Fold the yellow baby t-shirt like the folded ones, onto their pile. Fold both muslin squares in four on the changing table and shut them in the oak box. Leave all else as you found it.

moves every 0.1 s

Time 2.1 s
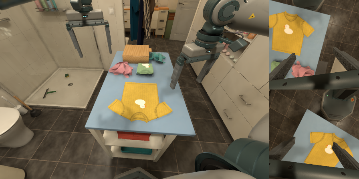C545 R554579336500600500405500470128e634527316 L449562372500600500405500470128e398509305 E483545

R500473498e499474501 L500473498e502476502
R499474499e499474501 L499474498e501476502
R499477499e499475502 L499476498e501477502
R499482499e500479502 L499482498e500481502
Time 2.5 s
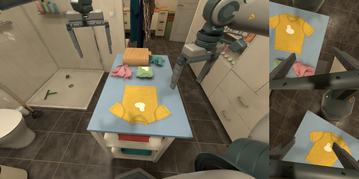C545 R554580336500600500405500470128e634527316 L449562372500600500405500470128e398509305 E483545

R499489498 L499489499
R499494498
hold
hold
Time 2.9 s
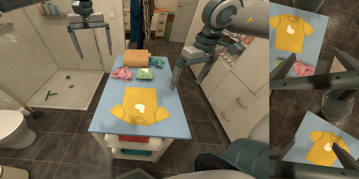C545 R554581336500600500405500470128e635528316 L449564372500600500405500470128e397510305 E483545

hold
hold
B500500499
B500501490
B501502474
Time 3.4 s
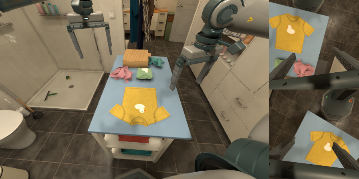C545 R554581336500600500405500470128e635528316 L449564372500600500405500470128e398510305 E483545

B501504456
B502504442
B502505433
B502505429
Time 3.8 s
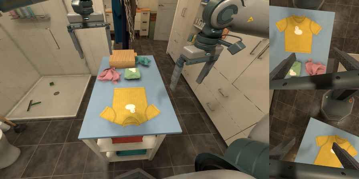C545 R554581336500600500405500470128e635528316 L449564372500600500405500470128e398510305 E483545

L499499498 B501506431
B502505437
B502504449
B501502464
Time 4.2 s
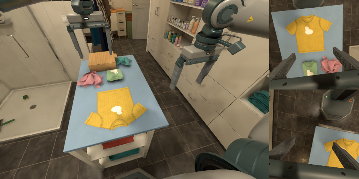C545 R553581336500600500405500470128e634528316 L449563372500600500405500470128e397510305 E483545

B500501482
hold
hold
hold
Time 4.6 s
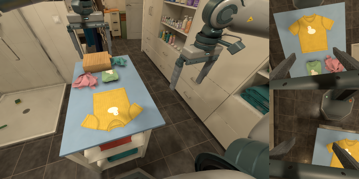C545 R553581336500600500405500470128e634528316 L449564372500600500405499470128e397510305 E483545

hold
hold
L500499498 E501500
E513504
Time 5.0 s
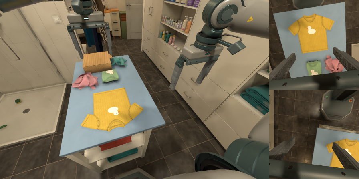C545 R554581336500600500405500470128e634528316 L449564372500600500405500470128e397510305 E483545

E537510
E561517
E569519
E554515
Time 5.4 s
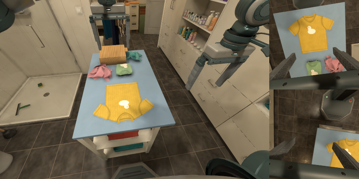C548 R573580324500600500401500488128e648527289 L476563379500600500401500488128e413509323 E494548

hold
hold
hold
hold
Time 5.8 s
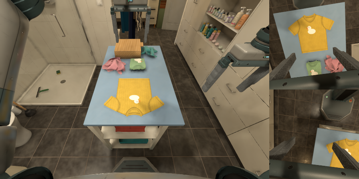C550 R582579316500600500400500499128e654526273 L492562380500600500400500499128e424508332 E500550

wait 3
R498499499
R495499499499500501500
R491500499498501503500
R486500499497502505500
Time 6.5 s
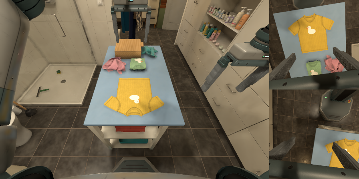C550 R581579316499600499400499500128e653526273 L492562381500600500400500499128e424508332 E500550

R481501500496503507500
R475500500495504510500e496498508
R469500501493506512500e495495509
R464499502492507514500e494495511
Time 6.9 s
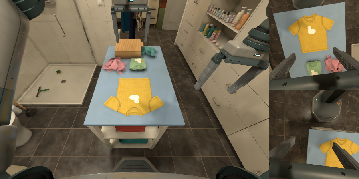C550 R572580316486599492401487506128e652525275 L492562381500600500400500499128e424508332 E500550

R459497504491509516500e493496513
R454495506490511518500e492497515
R450492509488513519500e491496517
R447489514487516520500e490497519
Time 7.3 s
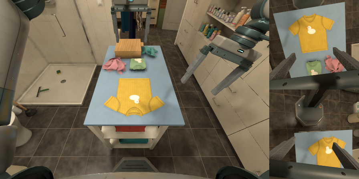C550 R557578319465592483407469521128e650523280 L492562380500600500400500499128e424508332 E500550

R444486519486518521500e489496520
R443483526485521522500e488497521
R442481534484524523500e487497522
R444479544483527523500e486498523
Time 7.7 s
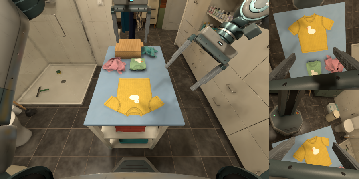C550 R541574326442579479423456545128e645522287 L492562380500600500400500499128e424508332 E500550

R446478554482530523500e485499524
R451479565481533522500e483499525
R458480577481537522500e482499525
R467485588481540521500e481500526
